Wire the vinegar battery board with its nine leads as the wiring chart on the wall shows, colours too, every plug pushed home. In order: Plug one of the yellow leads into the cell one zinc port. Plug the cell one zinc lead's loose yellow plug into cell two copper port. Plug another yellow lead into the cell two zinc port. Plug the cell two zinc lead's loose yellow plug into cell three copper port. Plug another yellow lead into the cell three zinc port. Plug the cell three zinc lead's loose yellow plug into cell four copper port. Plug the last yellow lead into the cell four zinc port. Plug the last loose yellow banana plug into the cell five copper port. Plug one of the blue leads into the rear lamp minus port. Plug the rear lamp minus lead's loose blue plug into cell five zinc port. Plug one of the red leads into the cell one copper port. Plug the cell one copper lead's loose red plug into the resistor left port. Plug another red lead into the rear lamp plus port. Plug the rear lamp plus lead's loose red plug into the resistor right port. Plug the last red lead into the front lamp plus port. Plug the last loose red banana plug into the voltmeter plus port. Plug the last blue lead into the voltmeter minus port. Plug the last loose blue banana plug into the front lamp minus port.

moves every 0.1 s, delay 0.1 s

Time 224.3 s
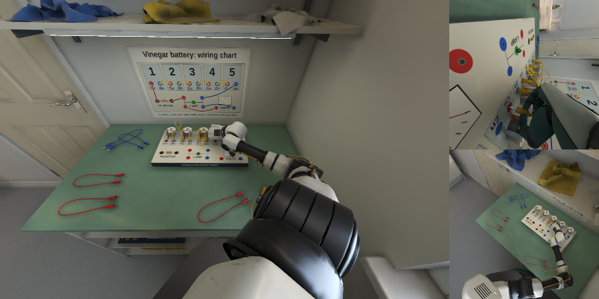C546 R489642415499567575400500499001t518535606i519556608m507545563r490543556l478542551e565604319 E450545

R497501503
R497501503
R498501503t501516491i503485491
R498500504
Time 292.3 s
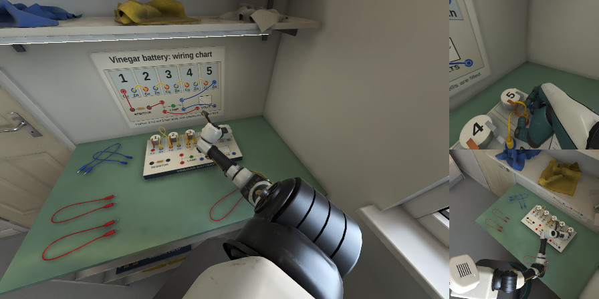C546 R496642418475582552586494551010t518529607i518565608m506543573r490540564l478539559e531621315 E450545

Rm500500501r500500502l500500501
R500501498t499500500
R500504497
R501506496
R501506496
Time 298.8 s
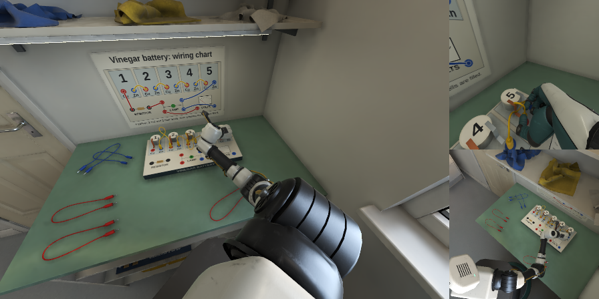C546 R496642418475582552586494551002t517534606i518558608m507543574r490540566l479539559e531621315 E450545

Rt500503500i500495500
Rt501503500i501495499
Rt500503500i501495499
Rt501503498i501496497
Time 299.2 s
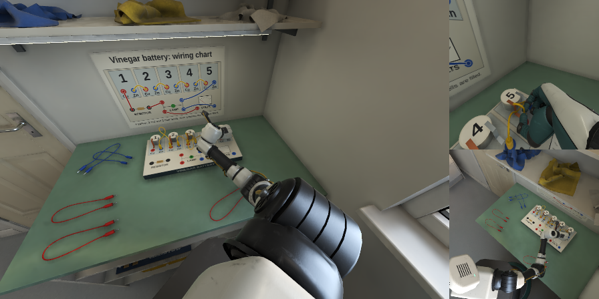C546 R496642418475582552586494551000t517536607i519553609m507543574r490540566l479539559e531621315 E450545

Rt502512492i503487491m500500498r500500497l500500498
Rt503521486i505480484m500500497
Rt503524484i505478482m500500497r500500497l501500497
Rm500500497r500500497
Rt504524483i506477481m500500497r500500497l501501498
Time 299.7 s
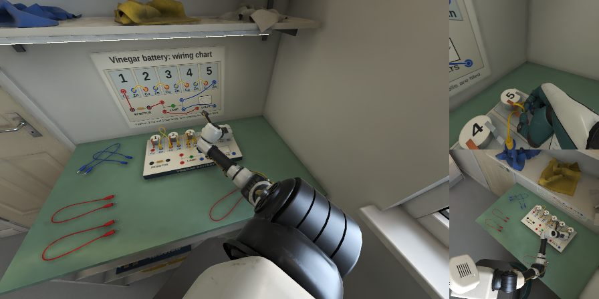C546 R496642418475582552586494551000t518536607i519553609m507544571r490540563l479539556e531621315 E450545

Rm500500497r500500497l500500498
Rm500500497r500500497l500500498
R499501499
R499503499t504525482m500500497r500501497l500501498
R499505498
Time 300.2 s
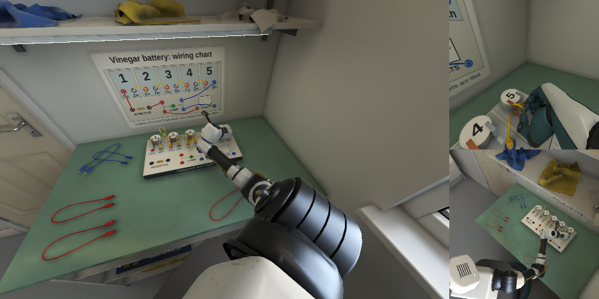C546 R496642418475581552586494551000t518537607i519553609m507544566r491540559l479539554e531621315 E450545

R499506498
R500507499i506476480m500501498r499501499l500501499
R500508499
hold
R499509499r500501499l500501499
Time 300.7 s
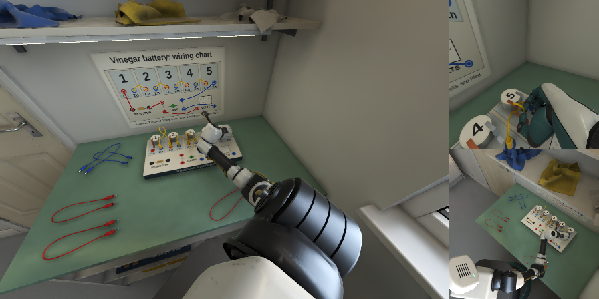C546 R496642419474581553586494551000t518537607i519553609m507545563r490542557l478541552e531621315 E450545

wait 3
R500511499
R500514499
R500516498
R499515499
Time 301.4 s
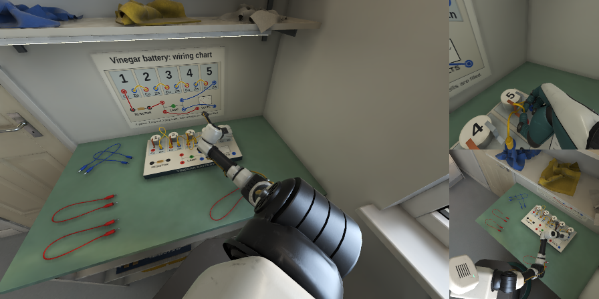C546 R496643419474581553586494551000t518537607i519553609m507545563r490542556l478542551e531621315 E450545

R499516498
R499517498
R499519498
hold
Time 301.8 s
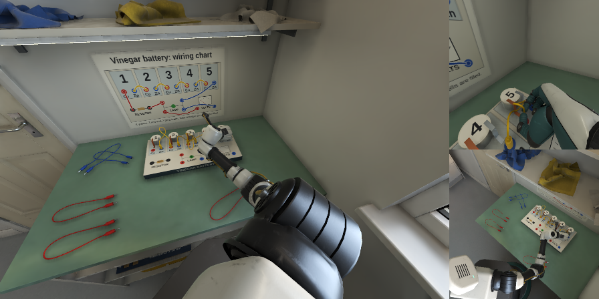C546 R496643420474580554586493551000t518537606i519554609m507545563r490542556l478542551e531621316 E450545

R499519498
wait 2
R499501500t503522486i505479484m500500501r500501501l500500501
R499501499t501511495i502491492m500499505r500499504l501498502
Rt499497499i499506498m499501507r500498508l501497507
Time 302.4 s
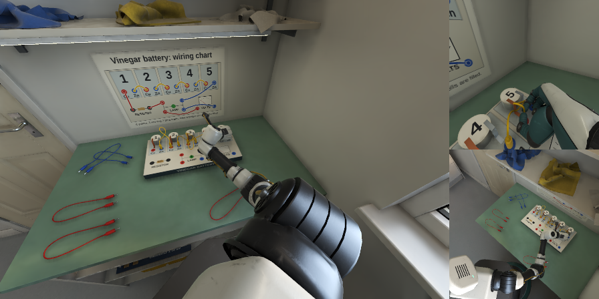C546 R496643419474581552586494551000t518537606i519554609m507545563r490542556l478542551e531621316 E450545

R499501497t499491501i498512499m499499509r500499506l501498507
R500499496t498489502i498513501r500500503
R501495496t500493501m500499504r500500502l500500502
R503491494i500502500r500500502l500500501
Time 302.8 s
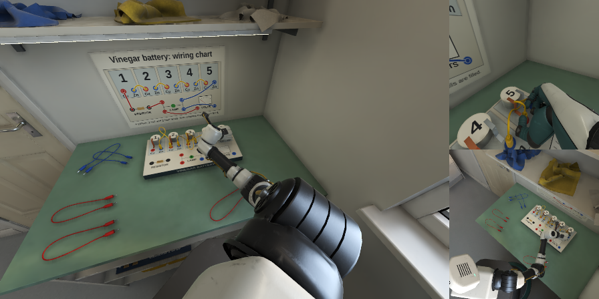C546 R496644418475582552586494551009t517529607i518564607m506543573r490541563l479539558e531621314 E450545

R505486493499499499500t500501499i500499500
R507476494496494496500r500499501l500500501
R509467497491487492500r500499501
R508467503485480488500
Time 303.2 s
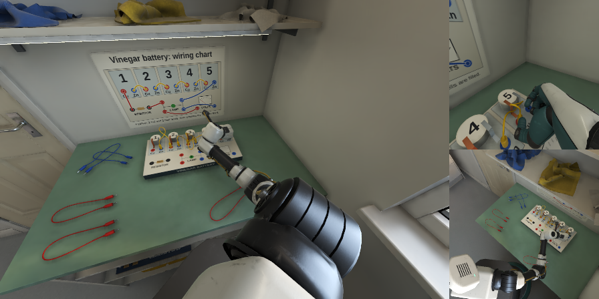C546 R498638416475583549584494554012t517528606i517566608m506543574r490541565l479539559e535620315 E450545

R505472509482475485500
R501477512483476485500
R500480512485479487500
R500485510489484491500
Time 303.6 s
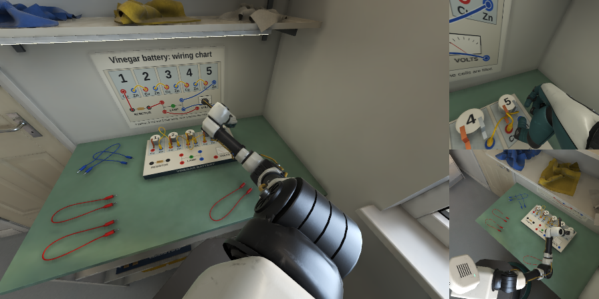C546 R500628418481596521561495579011t517528606i517566608m506543574r490540566l479539560e538610325 E450545

R501489506493490494500
R501493502
R501496500499499499500
hold
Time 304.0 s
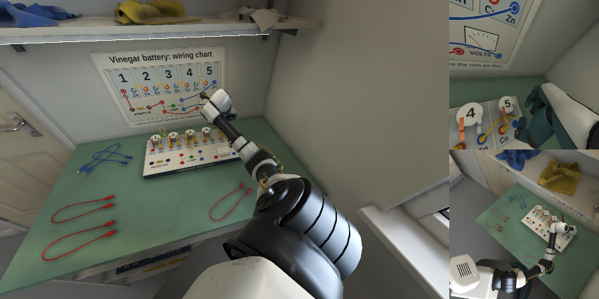C546 R501623421488599507547500588011t517528606i517566608m506543574r490540566l479539560e534605330 E450545

hold
B501501501
B506507510
B515518527
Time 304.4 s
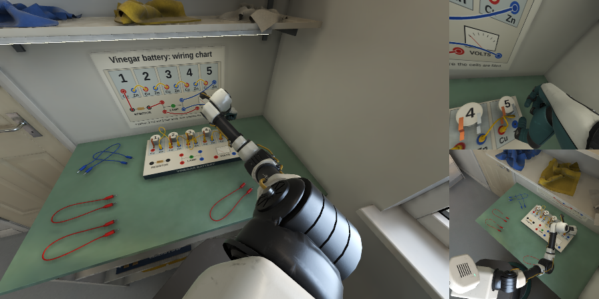C546 R501623421488599506547500588011t517528606i517566608m506543574r490540566l479539560e534605330 E450545

B525530545
B532538557
R492498499 B535542562
B534540559
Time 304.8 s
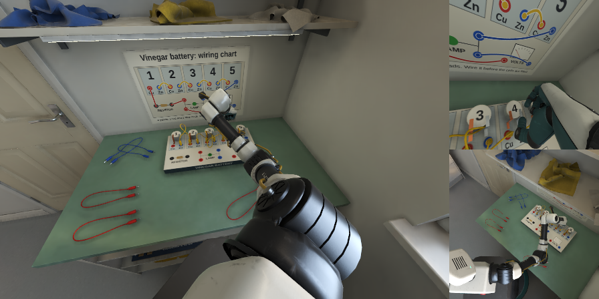C546 R499623420488599507547500588011t517528606i517566608m506543574r490540566l479539560e531605330 E449545

B528533549
B518522533
B508510516
B506505510
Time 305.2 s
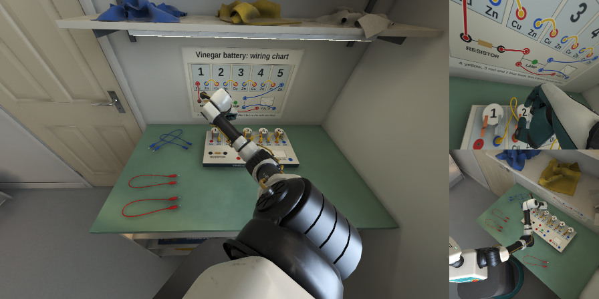C546 R503623421489599506547499588011t517528606i517566608m506543574r490540566l479539560e539605330 E450545

B514508519
B525516534
B534523546
B540528553
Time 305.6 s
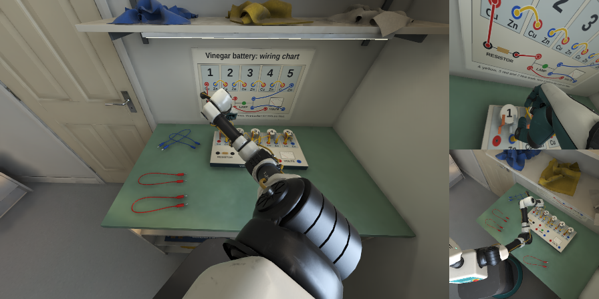C546 R500623421487599507547500588011t517528606i517566608m506543574r490540566l479539560e530605331 E449545

B540529554
B536526550
B529520540
B519513527
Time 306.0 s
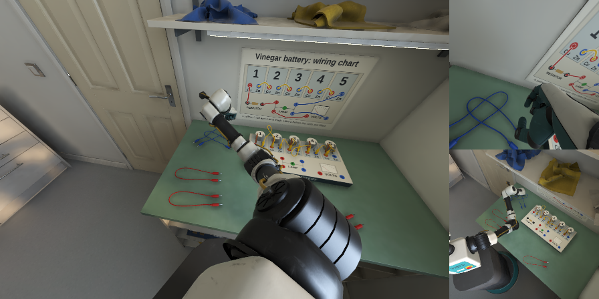C546 R502623420489599506547500588011t517528606i517566608m506543574r490540566l479539560e536605329 E450545

B508506512
hold
hold
hold
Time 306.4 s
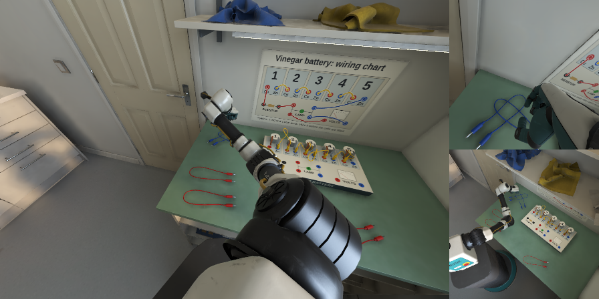C546 R503623421489599507547500588011t517528606i517566608m506543574r490540566l479539560e537605330 E450545

hold
hold
hold
hold
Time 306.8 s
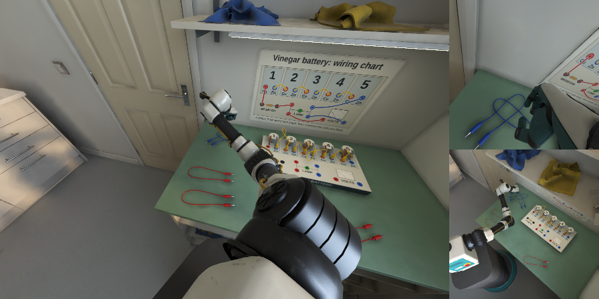C546 R501623421488599506547500588011t517528606i517566608m506543574r490540566l479539560e534605330 E450545

hold
R499501499498496500500
R496505499494492500500
R494510500489484501500
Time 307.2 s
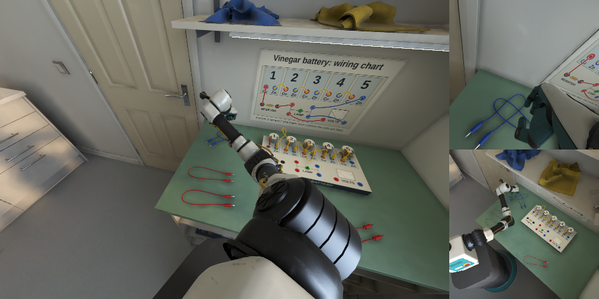C546 R501624421488599505545501589011t517528606i517566608m506543574r490540566l479539560e534605331 E450545

R493513500486477502500
R493514501485470504500
R493514501485467508500
R493513501489466512500
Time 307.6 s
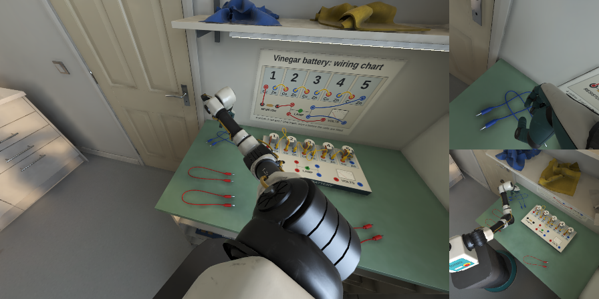C546 R498630421488598482516519597011t517528606i517566608m506543574r490540566l479539560e533600334 E450545

R494514499493467516500
R494516498499469520500
R495517498504471523500
R495519497509477524500
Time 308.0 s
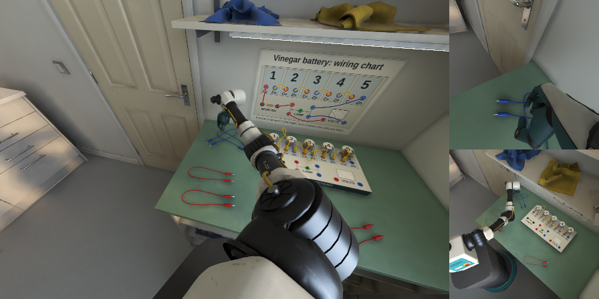C546 R495636420480591464465528589011t517528606i517566608m506543574r490540566l479539560e533593338 E450545

R495520497512484522500
R497520496510491514500
R499516497505496507500
R499508497
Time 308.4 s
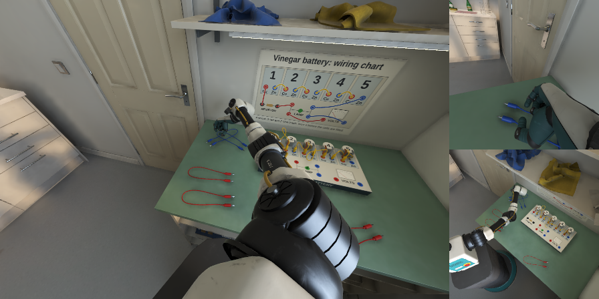C546 R492645420463588469438502578011t517528606i517566608m506543574r490540566l479539560e536592338 E450545

R499501497
hold
hold
hold
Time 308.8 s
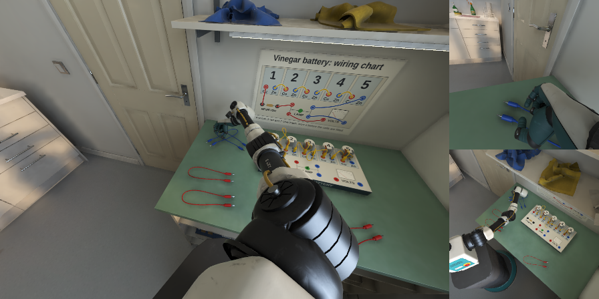C546 R492648420462587469437500578011t517528606i517566608m506543574r490540566l479539560e535592339 E450545

hold
R500497496
R500496495
hold
hold
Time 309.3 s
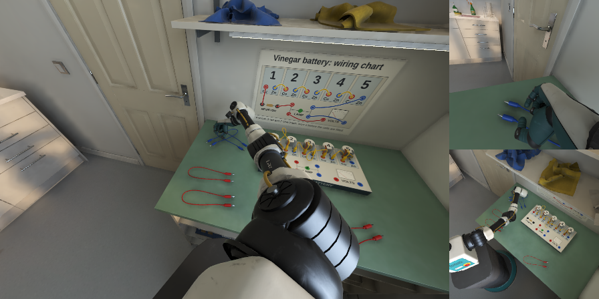C546 R492648420462587469437500578011t517528606i517566608m506543574r490540566l479539560e536593338 E450545

hold
R498499495
R496500492501499500500
R492503486501496500500
R490506483500494500500
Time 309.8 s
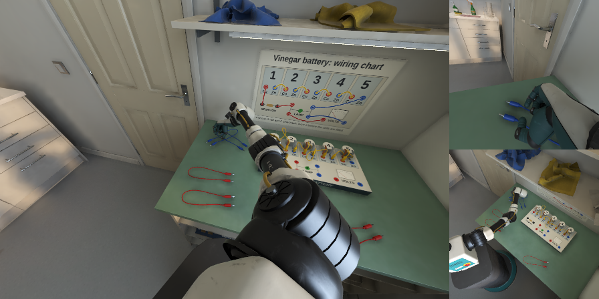C546 R491648419462587469437500577011t517528606i517566608m506543574r490540566l479539560e537594337 E450545

R490512483
R492515487500498500500
R495515491
R499512495
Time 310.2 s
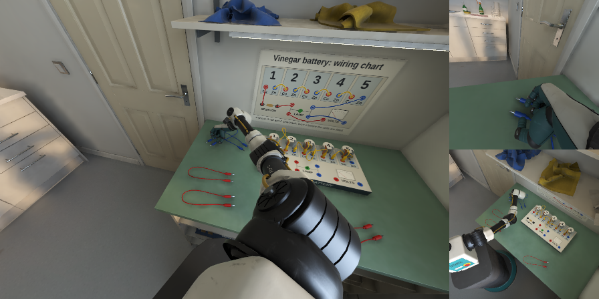C546 R487653413464587467432500574011t517528606i517566608m506543574r490540566l479539560e538598335 E450545

R503507495
R505504492
R506502491
R505502492
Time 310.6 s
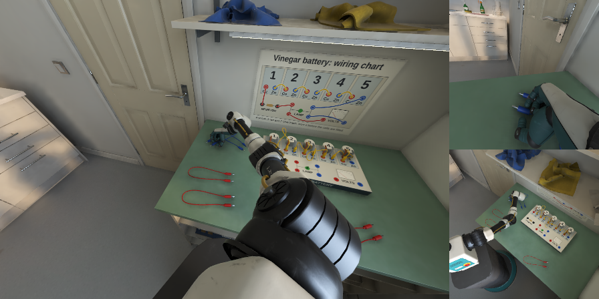C546 R488658411464587467432500573011t517528606i517566608m506543574r490540566l479539560e539600333 E450545

R503502495
R501503497
hold
hold
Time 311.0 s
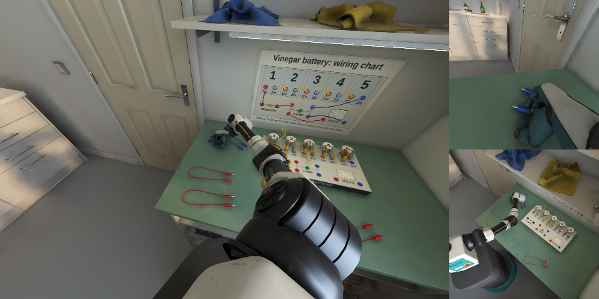C546 R489660410464587467432500573011t517528606i517566608m506543574r490540566l479539560e541601332 E450545

hold
Rt500504500i501495500
hold
hold
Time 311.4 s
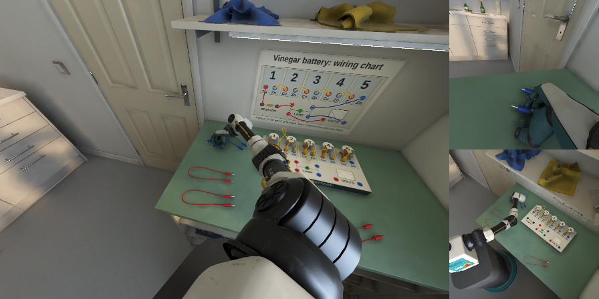C546 R489660410464587467432500573010t518529606i518565608m506543574r490540566l479539560e541601333 E450545

Rt500502500i500495500
R500499498i500495500
Rt499502500i500495500
Rt500499500i500499500
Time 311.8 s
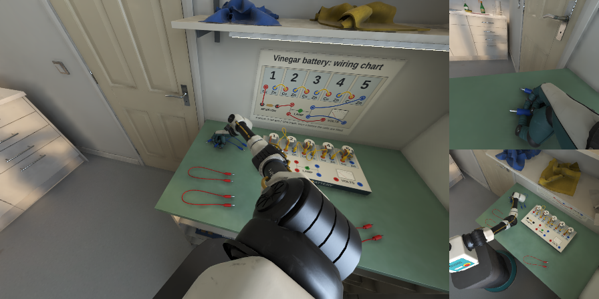C546 R489660410464587467432500573004t518532606i518559608m506543574r490540566l479539560e540601333 E450545

Rt500504498i501496498m500500499r500500499l500500499
Rt501508497i502492496m500500497r500500497l501500497
Rt501511496i502490495m500500497
Rm500500497r500500497l501501497
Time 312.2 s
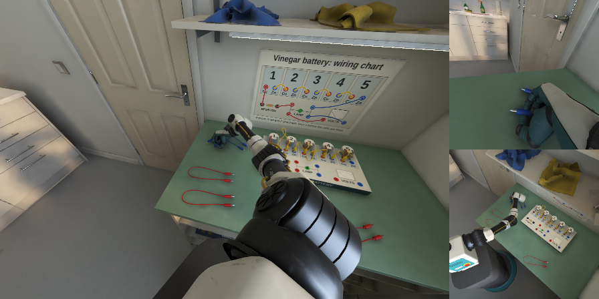C546 R489660410464587467432500573002t518533606i519557607m506543573r490540565l479539559e540601333 E450545

Rt500510495i501491495m500500497r500500497l501500497
Rm500500497r500500497l500500498
Rm500500497r500500497l500500498
Rm500500497r500500497l500500498
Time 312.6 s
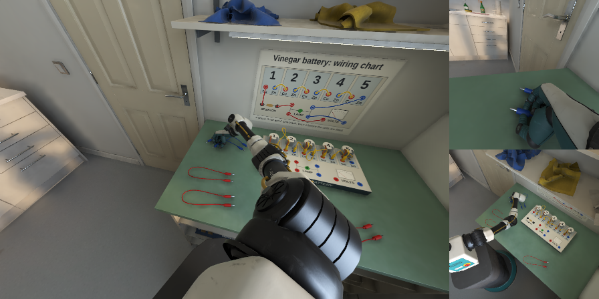C546 R489660410464587467432500573001t518534606i519556607m506543569r490540561l479540555e540601333 E450545

Rt500511494i502489494m500500497l500501498
R499497498t501514492i503487492m500500497r500501498l500501498
R499495497t501515492i503486492m500501498
R498491496500499501500t501514493i503487493m500501498l500501499
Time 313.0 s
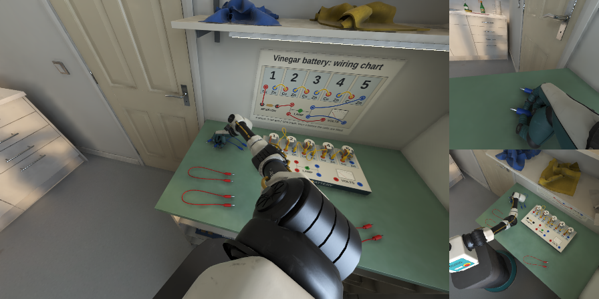C546 R489660410464587467432500573000t518534606i519556607m506543565r491540558l479540552e540601333 E450545

R496487494500496502500t500509496i502491496r499501499l500501499
R490483485501489503500t500507497i501493497m500501499
R482480474504481504500r499501499
R478482466508473505500r500502499
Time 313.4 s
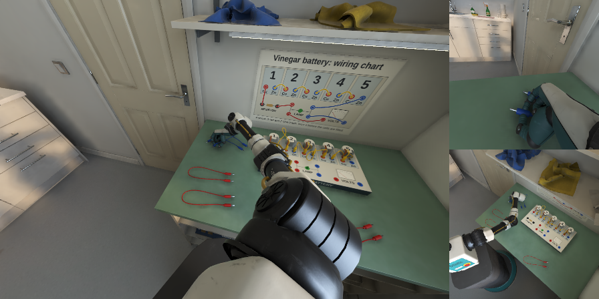C546 R487656407465586464427498568001t518534607i519556608m506545563r490541557l478542551e542600332 E450545

R477484462512469506500t501509495i502492495
R478485459513467508500t501511494i502490494
R482484458513466509500t501512493i502489493
R488480459511467510500t501514493i503488493
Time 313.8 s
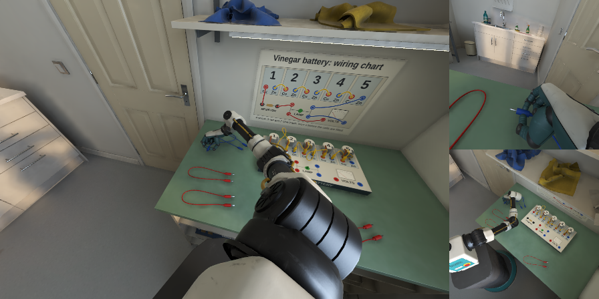C546 R478650392473589465406484531002t518534606i519556607m506545562r490543556l478542551e545601331 E450545

R493477460509468510500t501515492i502486492
R499474461507470509500t501516491
R503472461505471509500
R507472463503473508500i503486491
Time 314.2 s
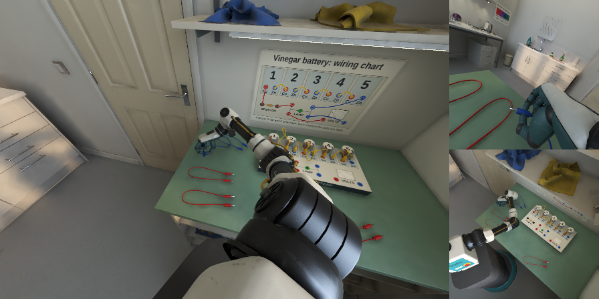C546 R475641376476591466406469483001t518534606i519556607m506545562r490543556l478542551e548601330 E450545

R508471464502475508500
R508470464501477508500
R508470464500479507500
R507473466498482505500
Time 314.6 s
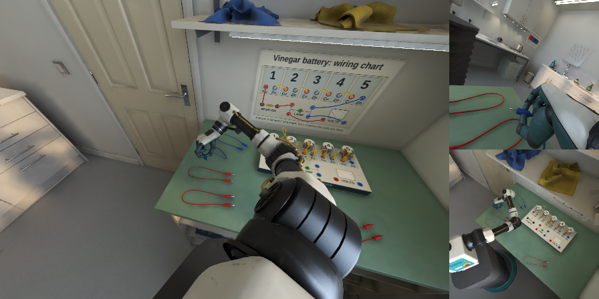C546 R478630361479590462423461450001t518534606i519556607m506545562r490543556l478542551e553597331 E450545

R506476470497487504500
R505481477497492502500
R503487485
R501494492499499500500t502514492i503488492
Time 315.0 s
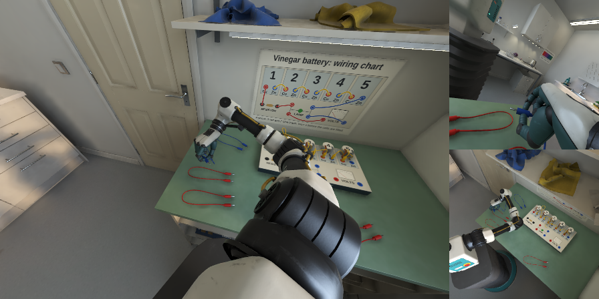C546 R481621349482588456437455436001t518534606i519556607m506545562r490543556l478542551e558593332 E450545

Rt501509495i502492495
Rt500507497i501494497
hold
Rt500507496
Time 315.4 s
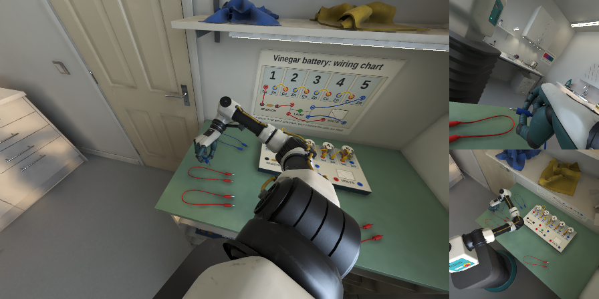C546 R481619347482587455438455436002t518534607i519556607m506545562r490543556l478542551e559591332 E450545

hold
R499498500
R499499501
hold
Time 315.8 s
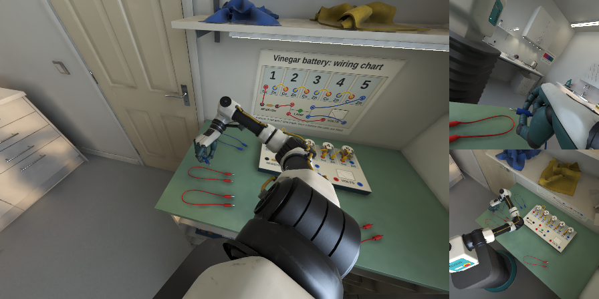C546 R481619347482587455438454436002t518534606i519556608m506545562r490543556l478542551e559592332 E450545

R500499500
hold
hold
R500497499
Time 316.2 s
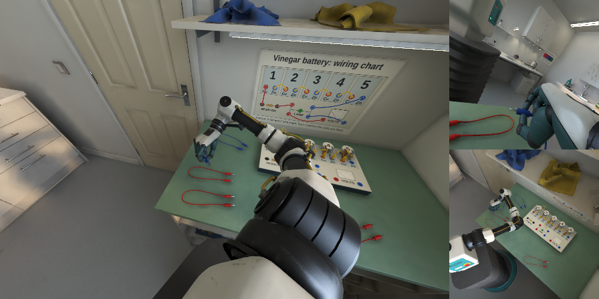C546 R481620347482587455438454436002t518534606i519556608m506545562r490543556l478542551e558592332 E450545

R499496499
R499493499
R497489499501500500500
R486486506506502501500
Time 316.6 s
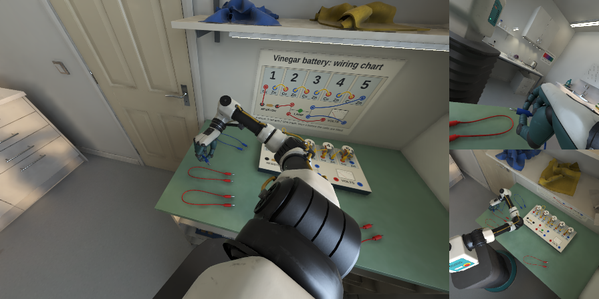C546 R481618347482587455438455436002t518534606i519556608m506545562r490543556l478542551e558592332 E450545

R474487512512503503500
R466492515518505505500
R465498515521506506500t501508496i502492496
R472501512517505505500
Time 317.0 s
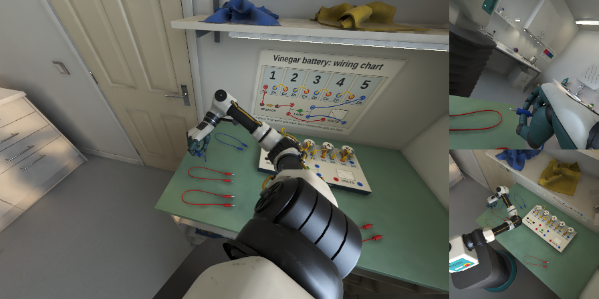C546 R472615353477593469437462433002t518534606i519556608m506545562r490543556l478542551e552594333 E450545

R482501507510503503500t501510495i502491495
R492500503504501502500t501509496i501492496
Rt501507496i500493496
hold
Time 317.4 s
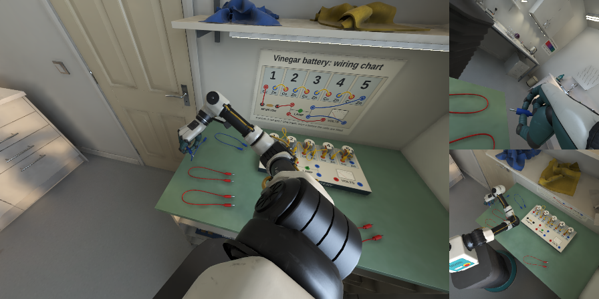C546 R463615357472595486435470430002t518534607i520556608m506545562r490543556l478542551e547598333 E450545

hold
hold
hold
hold
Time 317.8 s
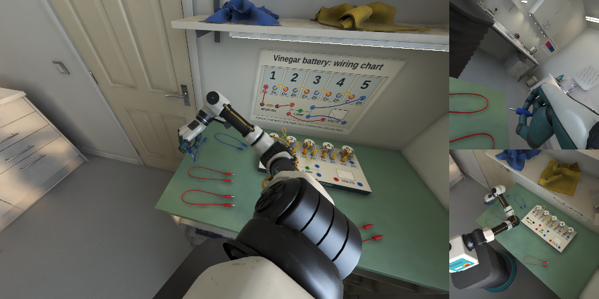C546 R463616357471595486435470430002t518534606i519556607m506545562r490543556l478542551e547598333 E450545

R500498498
hold
hold
hold
B498499498
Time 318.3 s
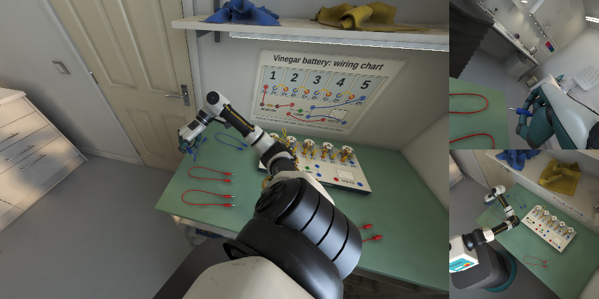C546 R463615357471595486435470430002t518534606i519556607m506545562r490543556l478542551e547598333 E450545

B492495491
B484490482
B476485472
B470482465
